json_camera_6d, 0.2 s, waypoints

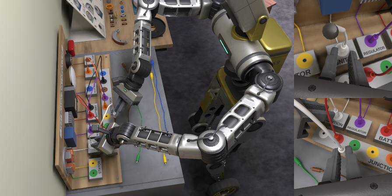R -121 57 1263, -49 81 33, -67 -59 45, 10. L -197 173 1237, -62 25 74, 35 -76 55, 19. Base. Camera 1174, -1 -59 -81
{"right": {"position": [-0.121, 0.057, 1.263], "rotation": [-0.556, 0.007, -0.831, -0.675, -0.588, 0.446], "gripper": 0.010}, "left": {"position": [-0.197, 0.173, 1.237], "rotation": [-0.702, -0.601, -0.381, 0.350, -0.758, 0.550], "gripper": 0.019}, "base": [0.000, 0.000, 0.000]}

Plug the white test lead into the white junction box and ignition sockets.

{"right": {"position": [-0.121, 0.058, 1.263], "rotation": [-0.556, 0.007, -0.831, -0.675, -0.588, 0.446], "gripper": 0.000}, "left": {"position": [-0.171, 0.164, 1.208], "rotation": [-0.703, -0.601, -0.380, 0.352, -0.758, 0.549], "gripper": 0.019}, "base": [0.000, 0.000, 0.000]}
